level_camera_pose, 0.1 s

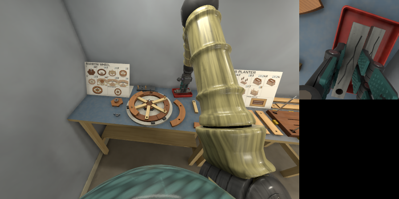R 308 593 773, 1 100 0, -6 0 100, 23. Base. Head -24 43. Camera 645, 0 68 73, 100 0 0
R577648443501600500494500600023 B500500500 E500500

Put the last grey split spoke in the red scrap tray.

R577650443501600500494500600000
